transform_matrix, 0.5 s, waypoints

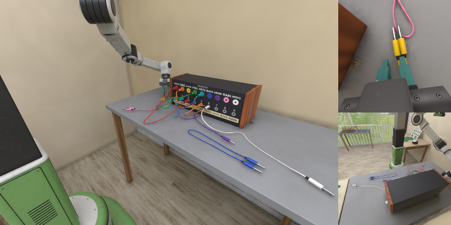R 807 108 875, -36 -23 -91, -54 84 0, 22. Base. Camera -37 -673 1289, 67 59 -45, 65 -76 -3
matrix: -0.766 -0.536 -0.355 0.807 -0.484 0.844 -0.231 0.108 0.424 -0.005 -0.906 0.875; gripper: 0.022
base: 0.000 0.000 0.000

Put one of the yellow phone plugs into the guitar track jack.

matrix: -0.766 -0.537 -0.354 0.808 -0.485 0.844 -0.230 0.109 0.422 -0.004 -0.907 0.858
